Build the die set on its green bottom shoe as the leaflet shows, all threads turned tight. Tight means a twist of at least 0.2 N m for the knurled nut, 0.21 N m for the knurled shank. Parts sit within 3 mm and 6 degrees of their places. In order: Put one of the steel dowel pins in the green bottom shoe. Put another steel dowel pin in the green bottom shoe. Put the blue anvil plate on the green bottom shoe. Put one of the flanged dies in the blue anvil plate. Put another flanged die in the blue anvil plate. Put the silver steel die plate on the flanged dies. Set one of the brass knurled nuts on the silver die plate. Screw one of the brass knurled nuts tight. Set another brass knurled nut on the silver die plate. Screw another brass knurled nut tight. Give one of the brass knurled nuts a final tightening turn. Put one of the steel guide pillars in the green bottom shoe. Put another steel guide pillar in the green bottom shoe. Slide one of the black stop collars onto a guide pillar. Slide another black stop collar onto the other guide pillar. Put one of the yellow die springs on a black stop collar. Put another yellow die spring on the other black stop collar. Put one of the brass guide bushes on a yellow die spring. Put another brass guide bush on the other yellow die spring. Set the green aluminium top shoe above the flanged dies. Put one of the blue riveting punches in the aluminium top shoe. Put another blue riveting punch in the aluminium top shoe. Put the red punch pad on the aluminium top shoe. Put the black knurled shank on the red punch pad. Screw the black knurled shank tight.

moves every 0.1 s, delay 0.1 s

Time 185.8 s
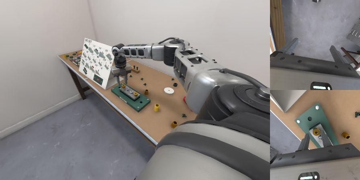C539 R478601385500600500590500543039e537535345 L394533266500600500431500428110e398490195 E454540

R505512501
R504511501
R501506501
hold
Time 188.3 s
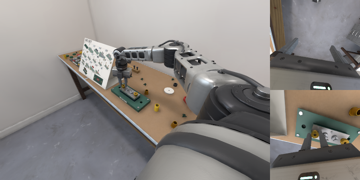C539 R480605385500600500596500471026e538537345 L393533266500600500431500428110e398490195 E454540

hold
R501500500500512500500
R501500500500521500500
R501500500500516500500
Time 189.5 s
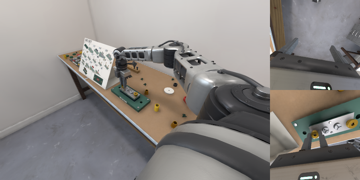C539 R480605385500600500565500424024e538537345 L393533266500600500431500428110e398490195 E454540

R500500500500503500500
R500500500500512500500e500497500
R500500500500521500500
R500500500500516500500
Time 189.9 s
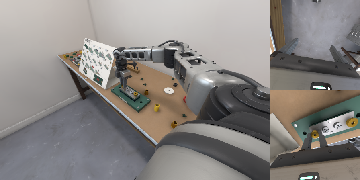C539 R480605385500600500556500417024e538536345 L393533266500600500431500428110e398490195 E454540

R500500500500507500500
hold
hold
R500500500500513500500
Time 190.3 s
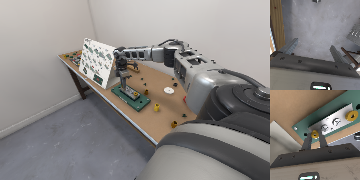C539 R480605385500600500548500412024e538536345 L393533266500600500431500428110e398490195 E454540

R500500500500522500500
R500500500500517500500
hold
hold
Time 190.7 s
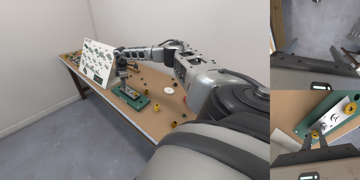C539 R480605385500600500530500405024e538536345 L394533266500600500431500428110e398490195 E454540

R500500500500502500511
hold
hold
hold
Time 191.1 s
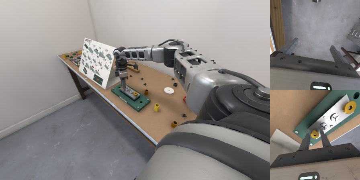C539 R480605385500600500529500404035e538536345 L394533266500600500431500428110e398490195 E454540

R500498500
R500489500
R500476500
R500462500
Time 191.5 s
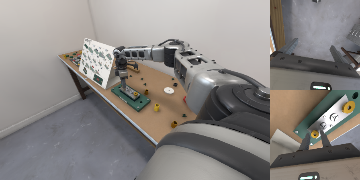C539 R480603385500600500528500404035e538535345 L394533266500600500431500428110e398490195 E454540

R500452500
R500447500
R500447500
R500447500
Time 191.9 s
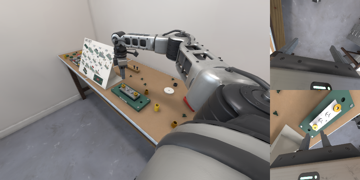C539 R480584385500600500528500404035e539528345 L393533266500600500431500428110e398490195 E454540

R500447500e494477498
R500447500e492475497
R500450500
R499461500
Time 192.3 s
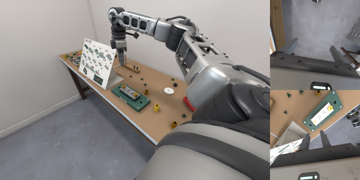C539 R480561385500600500528500404035e537519344 L394534266500600500430500428110e398490195 E454540

R500473500
R500486500
hold
hold
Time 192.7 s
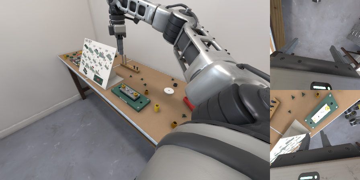C539 R480549385500600500528500404035e534514343 L393534266500600500431500428110e398490195 E454540

hold
hold
B501500500
B508500500
B522500500
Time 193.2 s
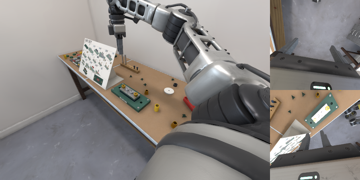C539 R480549385500600500528500404035e534514343 L393533266500600500431500428110e398490195 E454540

B537500500
R498502502 B549500499
B556500499
B558500499
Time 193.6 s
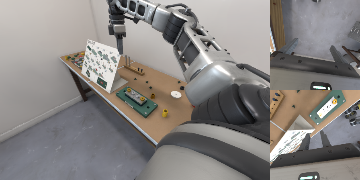C539 R480549385500600500528500404035e536514341 L393534266500600500431500428110e400490193 E454540

B555500500
B547500500
B535500500
B519500500
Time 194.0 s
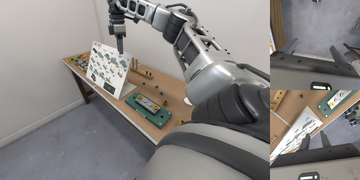C540 R480549385500600500528500404035e535514342 L394534266501600500431500428110e398490195 E454540

B509500497
B513500486
B528499471
R499503503 B543498459
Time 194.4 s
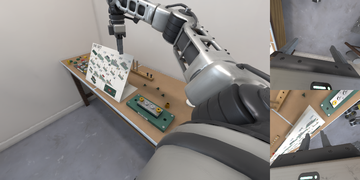C539 R479548385500600500528500404035e533514343 L393533266500600500431500428110e399490194 E454540

R500503503 L498502504 B553498451
B555498449
B551498453
B540498462
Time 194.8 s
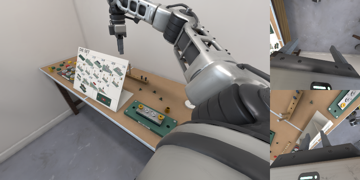C540 R480549385500600500528500404035e535514342 L394534266500600500431500428110e398490195 E454540

B525499476
R500498498 B511500493
B511500510
B523501525
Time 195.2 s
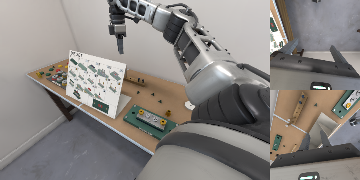C539 R480548385499600500528500404035e534514343 L393533266500600500431500428110e397490196 E454540

R497502502 L497501500 B540501538
B551502546
R497501501 L498501500 B556502549
R499500499 B553502547
